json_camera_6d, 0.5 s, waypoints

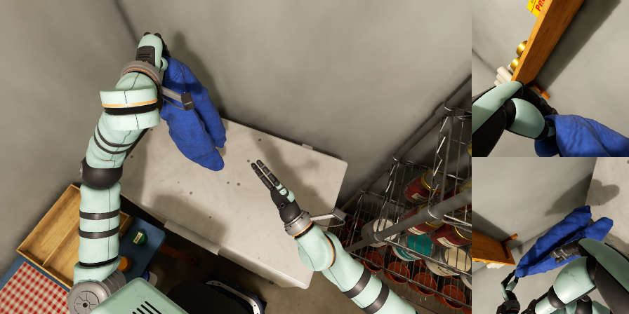R 67 36 533, -54 -70 -48, -31 -36 88, 81, tips 13 -10 103, 18 89 104, 3 90 105. L -149 -212 522, 3 -24 97, 9 97 24, 0, tips 11 -30 105, 17 -41 105, 4 -42 106. Base. Camera 966, -8 -47 -88
{"right": {"position": [0.067, 0.036, 0.533], "rotation": [0.785, -0.619, 0.018, -0.307, -0.364, 0.879], "gripper": 0.081, "thumb": [0.013, -0.010, 0.103], "index": [0.018, 0.089, 0.104], "middle": [0.003, 0.090, 0.105]}, "left": {"position": [-0.149, -0.212, 0.522], "rotation": [0.996, -0.078, -0.049, 0.087, 0.968, 0.235], "gripper": 0.000, "thumb": [0.011, -0.030, 0.105], "index": [0.017, -0.041, 0.105], "middle": [0.004, -0.042, 0.106]}, "base": [0.000, 0.000, 0.000]}

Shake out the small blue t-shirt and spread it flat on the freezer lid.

{"right": {"position": [0.097, 0.010, 0.562], "rotation": [0.194, 0.006, 0.981, -0.959, -0.208, 0.191], "gripper": 0.081, "thumb": [0.013, -0.010, 0.103], "index": [0.018, 0.089, 0.104], "middle": [0.003, 0.090, 0.105]}, "left": {"position": [-0.149, -0.212, 0.522], "rotation": [0.996, -0.078, -0.049, 0.087, 0.968, 0.235], "gripper": 0.000, "thumb": [0.015, -0.055, 0.095], "index": [0.016, -0.026, 0.098], "middle": [0.004, -0.034, 0.102]}, "base": [0.000, 0.000, 0.000]}
